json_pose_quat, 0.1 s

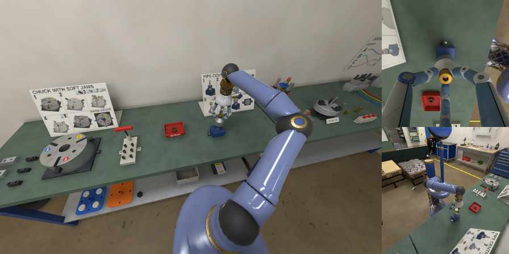R 561 -81 168, 0 0 -100, -92 39 0, 33, tips 0 -25 146, 22 13 147, -21 12 147. Base. Head -5 47. Camera 19 144 667, 68 -6 -73, -9 -100 0
{"arm": {"position": [0.561, -0.081, 0.168], "rotation": [0.001, -0.554, 0.833, 0.000], "gripper": 0.033, "thumb": [0.000, -0.025, 0.146], "index": [0.022, 0.013, 0.147], "middle": [-0.021, 0.012, 0.147]}, "base": [0.000, 0.000, 0.000], "head": [-0.093, 0.822]}

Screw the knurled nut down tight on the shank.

{"arm": {"rotation": [-0.002, -0.631, 0.776, -0.003], "gripper": 0.034, "middle": [-0.022, 0.013, 0.147]}}
